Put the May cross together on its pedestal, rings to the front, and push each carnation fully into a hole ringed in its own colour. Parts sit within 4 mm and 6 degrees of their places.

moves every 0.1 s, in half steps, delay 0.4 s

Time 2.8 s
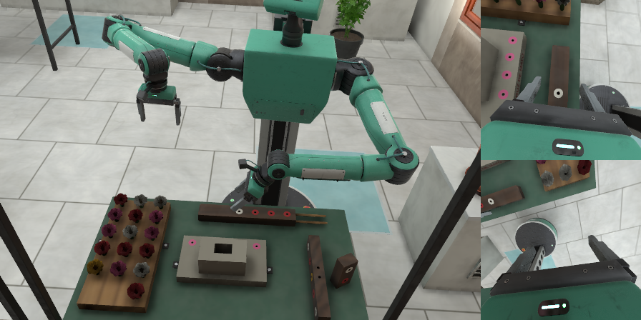C540 R439684516500600499401500513110e392639597 L504734475440580504511503599080e630685473

hold
L504498503
hold
hold
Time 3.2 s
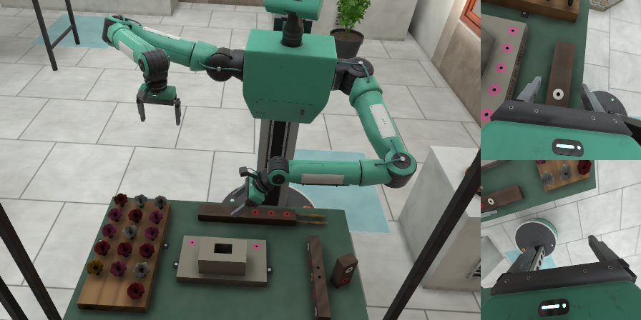C540 R439684516500600499401500513110e392639597 L503740475439579502504501600080e630690475

L504496503
L505496504
hold
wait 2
L502516499500498500500
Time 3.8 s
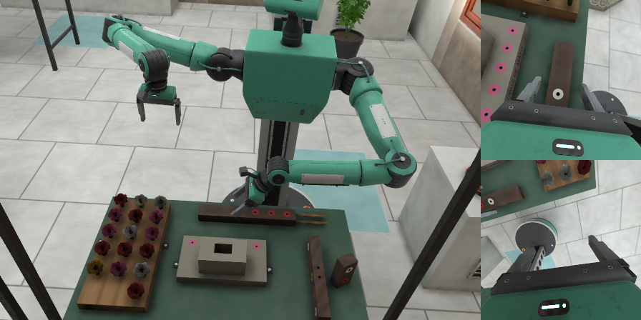C540 R439684516500600499401500513110e392639597 L504739475439579502504501600080e630690475

L500532500
L500544500
L501544502
L503542501
